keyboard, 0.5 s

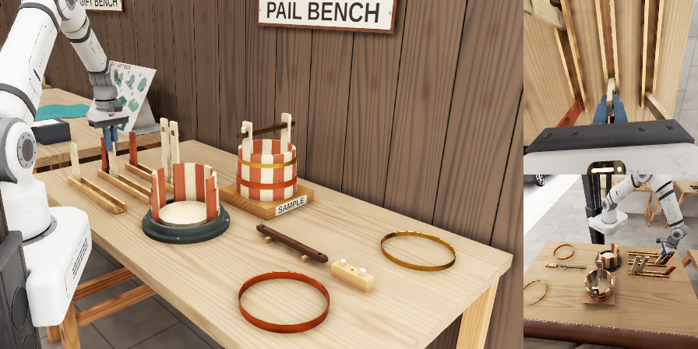R -469 430 1400, 1 100 1, -73 1 -68, 9. Base. Camera 547, 0 35 94, 100 -1 0

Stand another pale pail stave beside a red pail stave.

> d3 r57 s4 x9
